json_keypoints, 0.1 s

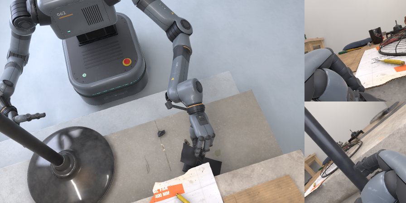R 542 -269 221, 35 92 -18, 94 -34 9, 96, tips 17 -13 122, 29 106 124, 6 107 125, -18 107 121. L 809 278 205, 57 -27 -77, -82 -26 -52, 0, tips 17 -39 124, 24 -51 125, 6 -47 124, -14 -43 56. Camera 1102 163 1302, -44 1 -90, 27 95 -12
{"right": {"points": [500.1, -379.8, 242.6, 487.7, -249.8, 216.3, 596.4, -289.1, 226.3], "thumb": [16.8, -12.7, 121.9], "index": [29.1, 105.9, 123.5], "middle": [5.6, 107.0, 124.6], "ring": [-18.0, 106.8, 121.1]}, "left": {"points": [740.4, 310.8, 298.1, 801.0, 275.7, 200.1, 817.3, 280.8, 210.4], "thumb": [17.2, -38.6, 124.0], "index": [23.8, -50.5, 125.0], "middle": [5.6, -46.9, 123.8], "ring": [-13.6, -43.2, 56.1]}}

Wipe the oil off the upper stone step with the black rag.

{"right": {"points": [500.0, -379.9, 242.7, 487.5, -249.8, 216.4, 596.2, -289.0, 226.5]}, "left": {"points": [734.1, 325.6, 259.9, 795.6, 294.1, 161.3, 811.7, 299.8, 171.5], "thumb": [18.9, -54.7, 118.0], "index": [22.8, -40.5, 120.9], "middle": [5.6, -41.7, 120.9], "ring": [-13.4, -42.7, 56.3]}}
